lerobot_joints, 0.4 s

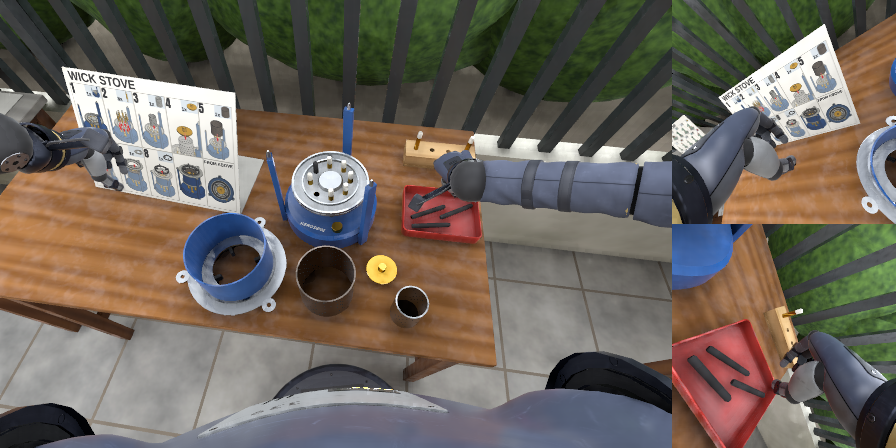R joints 65 52 -103 97 15 -58 63, 559 -320 105, 9 -42 -90, 98 18 1, 12, tips 15 28 125, 15 66 126, 7 44 74, -10 40 66, -22 40 59. L joints 67 75 -81 111 54 -52 47, 530 360 254, -1 0 -100, -100 0 1, 12, tips 15 -28 124, 15 -66 125, 6 -44 74, -10 -40 66, -21 -39 60. Torso joints 782. Base. Head -5 60. Camera 116 -5 736, 50 -4 -87, -9 -100 0
{"right_j1.pos": 64.9, "right_j2.pos": 51.6, "right_j3.pos": -103.2, "right_j4.pos": 97.1, "right_j5.pos": 15.4, "right_j6.pos": -57.7, "right_j7.pos": 63.0, "right_grip.pos": 12, "right_thumb_x.pos": 15.2, "right_thumb_y.pos": 27.9, "right_thumb_z.pos": 124.6, "right_index_x.pos": 15.2, "right_index_y.pos": 65.9, "right_index_z.pos": 125.7, "right_middle_x.pos": 6.6, "right_middle_y.pos": 43.9, "right_middle_z.pos": 74.0, "right_ring_x.pos": -10.3, "right_ring_y.pos": 40.2, "right_ring_z.pos": 65.6, "right_little_x.pos": -21.6, "right_little_y.pos": 39.6, "right_little_z.pos": 59.0, "left_j1.pos": 67.4, "left_j2.pos": 74.9, "left_j3.pos": -80.7, "left_j4.pos": 110.6, "left_j5.pos": 53.8, "left_j6.pos": -52.4, "left_j7.pos": 47.1, "left_grip.pos": 12, "left_thumb_x.pos": 14.5, "left_thumb_y.pos": -27.9, "left_thumb_z.pos": 124.3, "left_index_x.pos": 15.2, "left_index_y.pos": -65.5, "left_index_z.pos": 125.3, "left_middle_x.pos": 5.9, "left_middle_y.pos": -43.5, "left_middle_z.pos": 74.3, "left_ring_x.pos": -9.5, "left_ring_y.pos": -40.1, "left_ring_z.pos": 65.7, "left_little_x.pos": -21.0, "left_little_y.pos": -38.7, "left_little_z.pos": 59.7, "t1.pos": 781.6, "forward.pos": 0.0, "left.pos": 0.0, "turn_left.pos": 0.0, "pan.pos": -5.0, "tilt.pos": 60.0}

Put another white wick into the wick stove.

{"right_j1.pos": 70.7, "right_j2.pos": 50.7, "right_j3.pos": -98.5, "right_j4.pos": 77.3, "right_j5.pos": 40.7, "right_j6.pos": -41.5, "right_j7.pos": 51.5, "right_grip.pos": 13, "right_thumb_x.pos": 15.1, "right_thumb_y.pos": 28.2, "right_thumb_z.pos": 125.0, "right_index_x.pos": 15.2, "right_index_y.pos": 65.6, "right_index_z.pos": 125.7, "right_middle_x.pos": 6.5, "right_middle_y.pos": 44.0, "right_middle_z.pos": 74.2, "right_ring_x.pos": -10.4, "right_ring_y.pos": 40.1, "right_ring_z.pos": 65.6, "right_little_x.pos": -21.3, "right_little_y.pos": 39.6, "right_little_z.pos": 59.1, "left_j1.pos": 67.4, "left_j2.pos": 74.8, "left_j3.pos": -80.7, "left_j4.pos": 110.5, "left_j5.pos": 53.8, "left_j6.pos": -52.3, "left_j7.pos": 47.0, "left_grip.pos": 12, "left_thumb_x.pos": 14.6, "left_thumb_y.pos": -27.8, "left_thumb_z.pos": 124.4, "left_index_x.pos": 15.0, "left_index_y.pos": -65.2, "left_index_z.pos": 125.2, "left_middle_x.pos": 5.8, "left_middle_y.pos": -43.7, "left_middle_z.pos": 74.5, "left_ring_x.pos": -9.6, "left_ring_y.pos": -40.0, "left_ring_z.pos": 65.6, "left_little_x.pos": -20.8, "left_little_y.pos": -38.7, "left_little_z.pos": 59.8, "t1.pos": 782.0, "forward.pos": 0.0, "left.pos": 0.0, "turn_left.pos": 0.0, "pan.pos": -4.8, "tilt.pos": 59.9}
